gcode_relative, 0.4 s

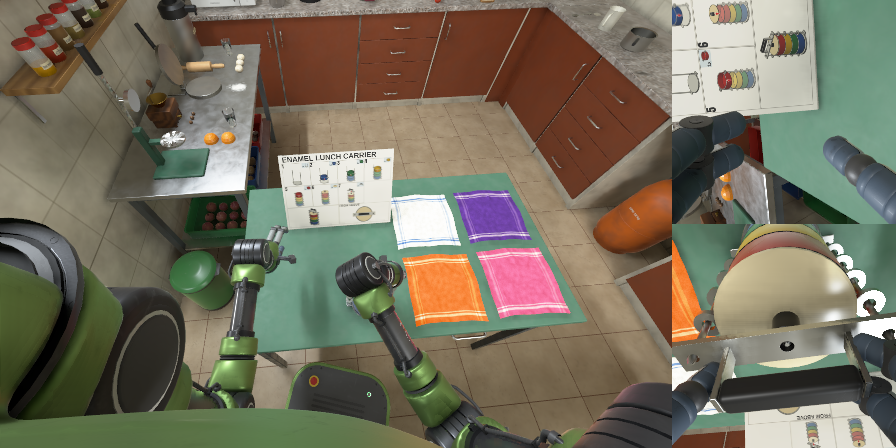R 410 -38 1053, 33 8 -94, -26 97 -1, 69, tips 0 -44 144, 12 49 146, -12 35 144. L 496 281 993, 82 0 -57, -57 0 -82, 49, tips 0 34 145, 12 -32 146, -12 -33 146. Base. Camera 95 14 1803, 52 11 -85, 21 -98 0

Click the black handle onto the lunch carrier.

T1 G91 G1 X0.5 Y0.2 Z-1.2 A0.0 B0.0 C0.0 S54.4
T1 M100 (thumb) 0.0 -4.5 1.7
T1 M100 (index) 0.0 4.1 0.8
T1 M100 (middle) 0.0 3.4 1.2
T2 G91 G1 X0.0 Y0.0 Z0.0 A0.0 B0.0 C0.0 S49.7
